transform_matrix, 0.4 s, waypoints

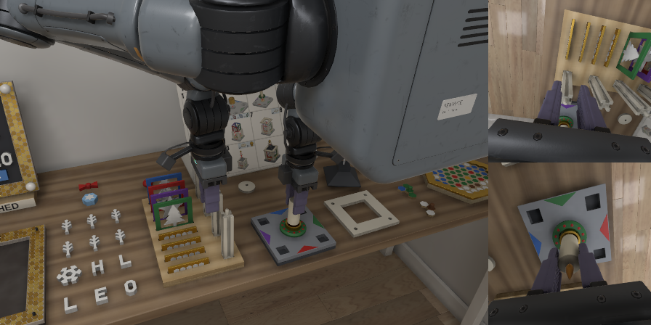R 293 -16 106, 0 0 -100, -100 6 0, 29. L 283 205 189, 0 0 -100, 100 -5 0, 26. Base. Camera -377 420 749, 76 -34 -55, -40 -92 2
right matrix: -0.057 -0.998 -0.001 0.293 -0.998 0.057 0.004 -0.016 -0.004 0.001 -1.000 0.106; gripper: 0.029
left matrix: 0.052 0.999 0.002 0.283 0.999 -0.052 -0.005 0.205 -0.005 0.002 -1.000 0.189; gripper: 0.026
base: 0.000 0.000 0.000

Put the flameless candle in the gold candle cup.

right matrix: -0.058 -0.998 0.001 0.293 -0.998 0.058 0.005 -0.016 -0.005 -0.001 -1.000 0.085; gripper: 0.020
